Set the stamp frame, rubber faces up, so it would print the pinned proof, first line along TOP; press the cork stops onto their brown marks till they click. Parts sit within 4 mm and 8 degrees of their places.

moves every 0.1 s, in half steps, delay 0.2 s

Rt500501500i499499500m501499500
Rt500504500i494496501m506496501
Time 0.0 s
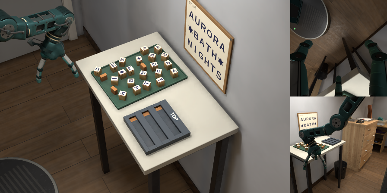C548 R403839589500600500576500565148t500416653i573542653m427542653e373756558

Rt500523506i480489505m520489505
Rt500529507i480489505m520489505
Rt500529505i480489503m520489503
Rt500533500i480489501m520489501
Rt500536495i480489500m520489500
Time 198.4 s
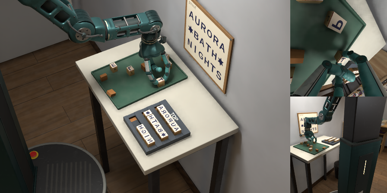C548 R504831568523587457543452424032t500529607i518511656m481511656e439755555

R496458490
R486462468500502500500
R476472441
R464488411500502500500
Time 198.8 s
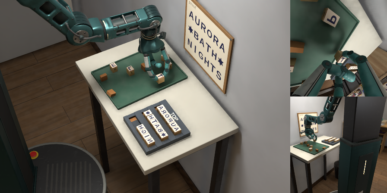C548 R504823566523588458543452423032t500530607i518511657m481511656e437757553

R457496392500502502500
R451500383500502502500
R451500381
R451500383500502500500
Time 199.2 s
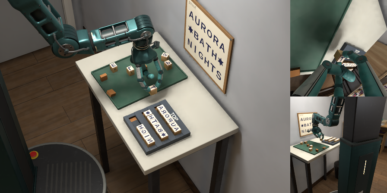C548 R496821546522588459542453422030t500530607i517510656m482510656e427763544

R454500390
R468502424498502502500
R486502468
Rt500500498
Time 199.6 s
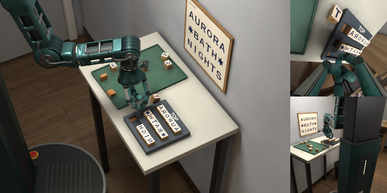C548 R485821521522589460541454421014t500530607i507504652m492505652e414767536

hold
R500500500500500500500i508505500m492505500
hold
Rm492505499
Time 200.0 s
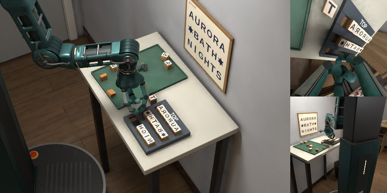C548 R485821520521589459541454421015t500530605i507504652m492505652e414767536

Rt500500501i510506501m490506501
Ri510506501m491505501
Rt500500502
Rt500500501i505503500
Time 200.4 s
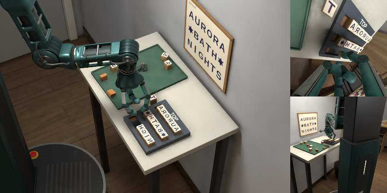C548 R485821520521589459541454421030t500530605i517510652m482511652e414767536

hold
hold
hold
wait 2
R504500510
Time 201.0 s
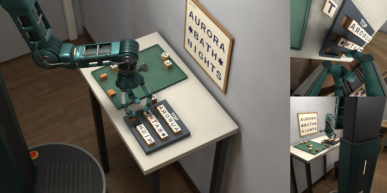C548 R485821520521589459541454421040t500530606i523514652m476514653e414767536

R510500525
R526500556498500498500
R541502584
R547512597498498498500
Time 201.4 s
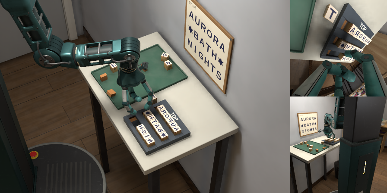C548 R487821526521588458541453422040t500530606i524514652m476514653e416766537

R545522594
R530526568500498498500
R516522536
R506512513
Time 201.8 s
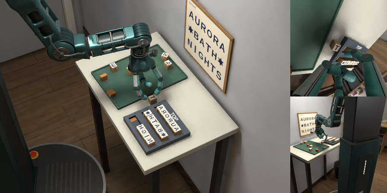C548 R496824543522587457541451423040t500530606i524514652m476514653e424764542

hold
hold
R498514498500504500500
R498526500500506500500
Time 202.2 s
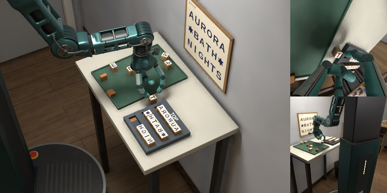C548 R497826546523587457541451423040t500530606i524514652m476514653e427763544

R498526500
R500520500
R500514500
R500508500
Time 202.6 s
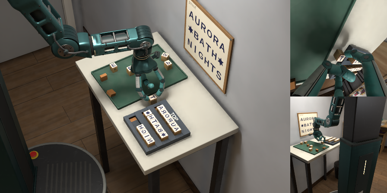C548 R496832546522587456539451422040t500530607i524514652m476514653e427763544

R500504500
hold
hold
hold
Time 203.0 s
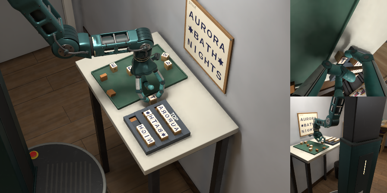C548 R496833546522587457539451422040t500530606i524514652m476514653e427763544

Ri491495500m508495500
Ri492495501m508495501
Ri492495501m509495501
Ri491495500m509495500
Ri491495500m510494499
